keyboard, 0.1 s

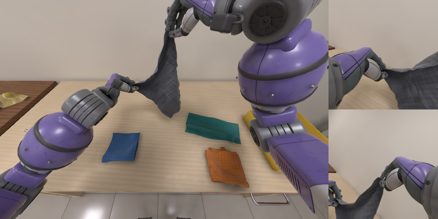R 20 82 364, -47 71 52, -34 -69 64, 0, tips 16 43 122, 21 58 124, 4 57 125, -12 55 122. L -119 268 366, 54 61 58, 57 23 -79, 0, tips 15 -39 124, 21 -53 125, 4 -54 125, -13 -49 122. Base. Head 0 48. Camera 1291, 0 74 67, 100 0 0

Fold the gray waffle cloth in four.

R> d3 f1 w1 k1 L> a4 r5 w1 e1 j3
